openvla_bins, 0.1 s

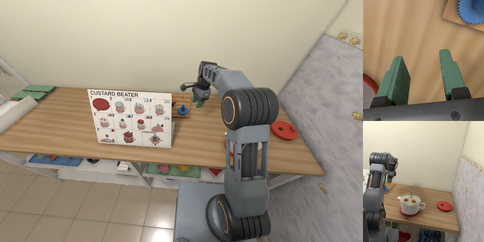R 90 -103 696, -16 69 70, -37 -70 61, 39. Base. Camera 627, 0 -65 -76

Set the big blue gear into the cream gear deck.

114 123 144 132 122 111 107 128 128 128
